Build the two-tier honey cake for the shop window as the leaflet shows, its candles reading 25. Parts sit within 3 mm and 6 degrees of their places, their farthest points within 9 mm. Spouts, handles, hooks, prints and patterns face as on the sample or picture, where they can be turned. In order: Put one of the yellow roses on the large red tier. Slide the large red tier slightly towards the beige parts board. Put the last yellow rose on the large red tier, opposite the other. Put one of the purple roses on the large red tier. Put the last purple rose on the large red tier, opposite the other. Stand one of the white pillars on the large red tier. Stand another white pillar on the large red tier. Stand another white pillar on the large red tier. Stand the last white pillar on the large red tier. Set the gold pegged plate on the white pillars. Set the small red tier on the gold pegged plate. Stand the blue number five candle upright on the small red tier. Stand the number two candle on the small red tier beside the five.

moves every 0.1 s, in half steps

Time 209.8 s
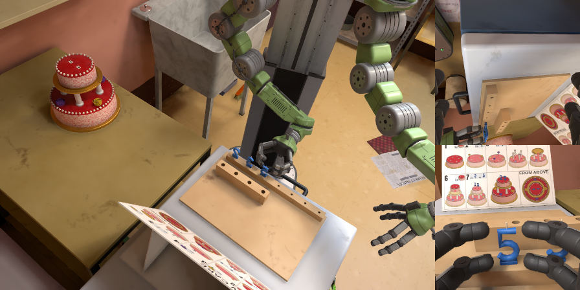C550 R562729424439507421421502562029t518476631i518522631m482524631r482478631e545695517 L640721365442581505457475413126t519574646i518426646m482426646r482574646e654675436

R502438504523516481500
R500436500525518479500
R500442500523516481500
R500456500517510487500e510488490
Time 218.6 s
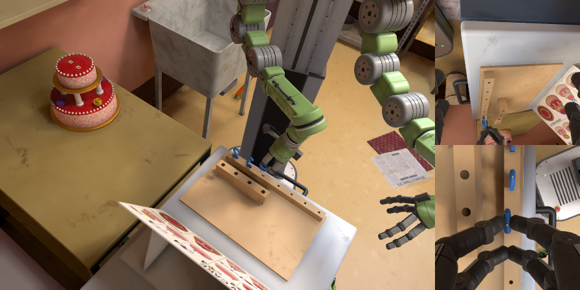C550 R562719418480597513558501581002t518491646i518509646m482505645r482495645e551667484 L640709365442581506457475413126t519574646i518426646m482426646r482574646e654664436

R430458505490500498500
R408458508488502501500
R394462511488502503500
R390466511488500505500
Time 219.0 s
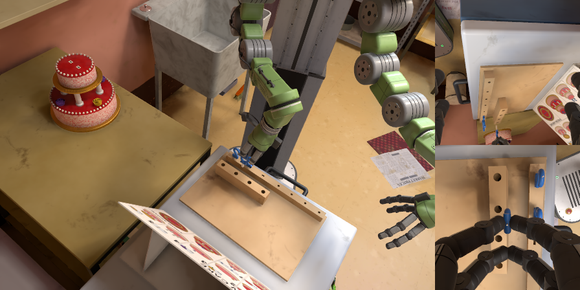C550 R541710419480598504559509580002t518491646i518509646m482505645r482495645e545665491 L639709365442581505457475413126t519574646i518426646m482426646r482574646e654664436

R388468513490500504500
R389470515490502506500
R389470519492502506500
R389468521492500508500
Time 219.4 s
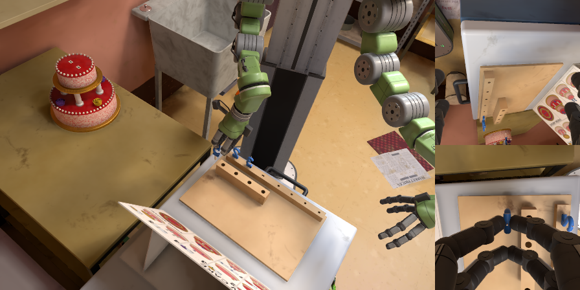C550 R518704421477597498559516579002t518491646i518509646m482505645r482495645e539665497 L640709365442581506457475413126t519574646i518426646m482426646r482574646e654664436

R389468525494500510500
R391470529496502510500
R391470531496502510500
R393470533498502510500
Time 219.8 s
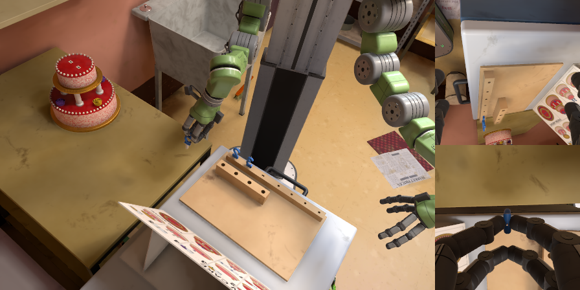C550 R498698426472596495558521578002t518491646i518509646m482505645r482495645e534666499 L640709365442581505457475413126t519574646i518426646m482426646r482574646e654664436

R393468535500502510500
R394468539502502508500
R396468543502502508500
R398468545502502508500
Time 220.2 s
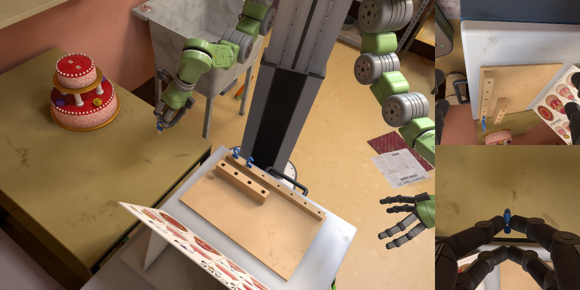C550 R474691434466594496558524578002t518491646i518509646m482505645r482495645e529664499 L640709365442581505457475413126t519574646i518426646m482426646r482574646e654664436

R398466547504502506500
R400468550506502506500
R402468552506500504500
R402468556506500504500
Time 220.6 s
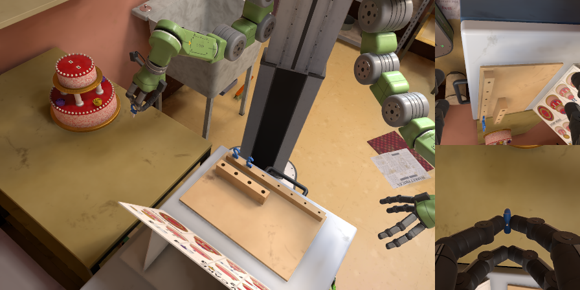C550 R453685444464593500558522578002t518491646i518509646m482505645r482495645e521661497 L639709365442581505457475413126t519574646i518426646m482426646r482574646e654664436

R403468560506502502500
R407468562508502502500
R409468564508502500500
R411468566508502498500
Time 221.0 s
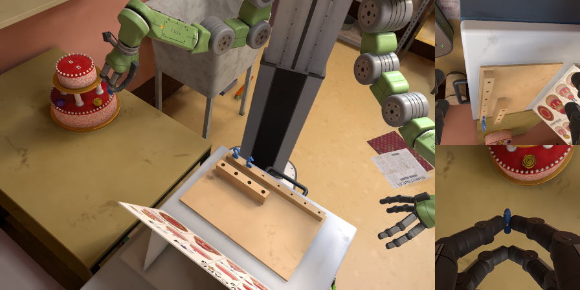C550 R433678457465593505559518579002t518491646i518509646m482505645r482495645e511655496 L639709365442581505457475413126t519574646i518426646m482426646r482574646e654664436

R411468570506502496500 L500498502
R413468572506500496500
R415468574508500496500
R417472576508500494500
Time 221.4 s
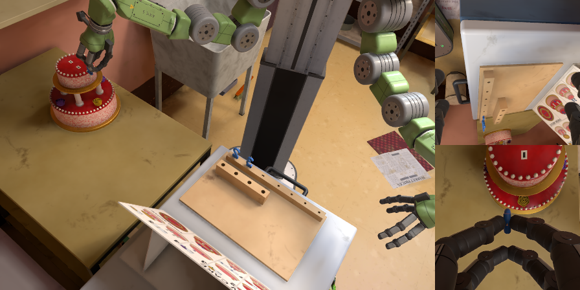C550 R415672472469595510560511579002t518491646i518509646m482505645r482495645e498647497 L639709365442581505457475413126t519574646i518426646m482426646r482574646e654664436

R417476578506502492500
R420482582506502490500
R422488584504500490500
R433504575504500490500
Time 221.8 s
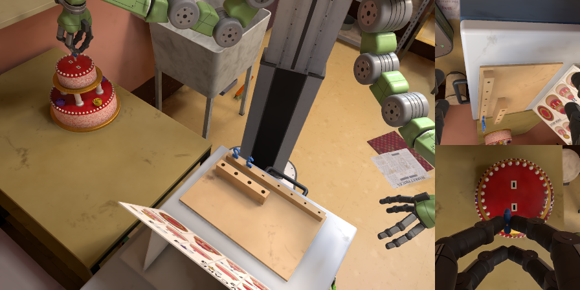C550 R398669488477596514561503579002t518491646i518509646m482505645r482495645e483637501 L639709365442581505457475413126t519574646i518426646m482426646r482574646e654664436

R447520562502500492500
R470530537502500496500
R489530515
R500520502
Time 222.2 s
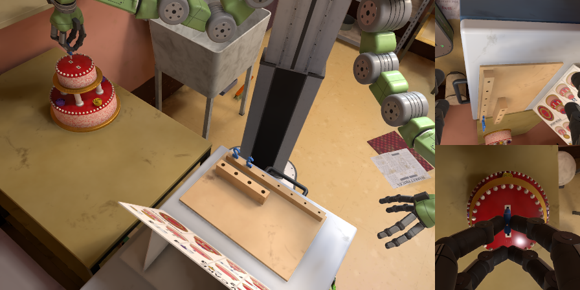C550 R392674495481597515561500579002t518491646i518509646m482505645r482495645e475635504 L639709366442581505457475413126t519574646i518426646m482426646r482574646e654664436

hold
hold
hold
hold
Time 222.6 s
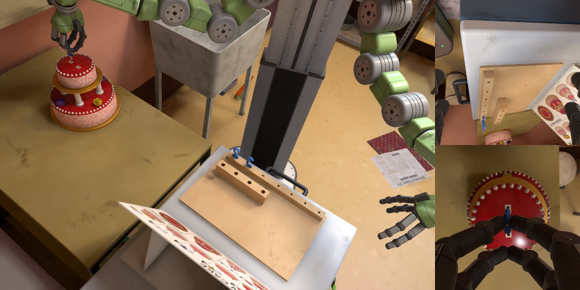C550 R392675495480597515561500579002t518491646i518509646m482505645r482495645e476637504 L639709365442581505457475413126t519574646i518426646m482426646r482574646e654664436

hold
R504498500
R506498500
hold
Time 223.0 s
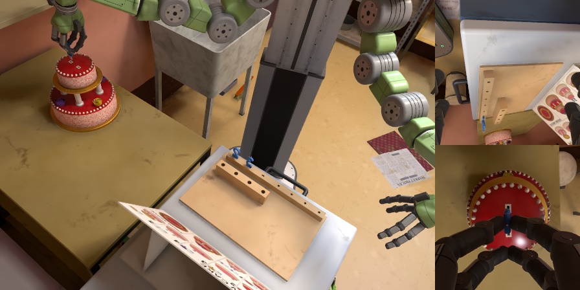C550 R392676495480597515561500579002t518491646i518509646m482505645r482495645e476637504 L639709365442581505457475413126t519574646i518426646m482426646r482574646e654664436

hold
R504498502
hold
R498502506
R492508510
